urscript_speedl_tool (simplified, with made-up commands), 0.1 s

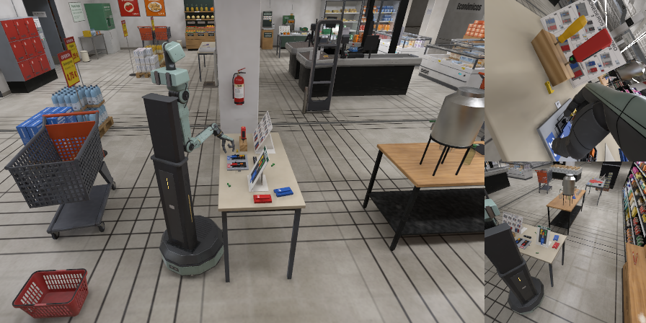R -122 1207 2169, 12 95 -30, 93 0 37, 33, tips 19 20 149, 20 92 150, 8 53 90, -14 48 80. Base. Camera 2133, 0 52 85, 100 0 0

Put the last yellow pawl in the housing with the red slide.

speedl(in_tool([0.028, 0.024, -0.013, -0.22, -0.28, -0.63]), a=5)
rq_move(181)
set_thumb([0.000, 0.000, 0.000])
set_index([0.000, 0.000, 0.000])
set_middle([0.000, 0.000, 0.000])
set_ring([0.000, 0.000, 0.000])
set_base([0.000, 0.000, 0.00])
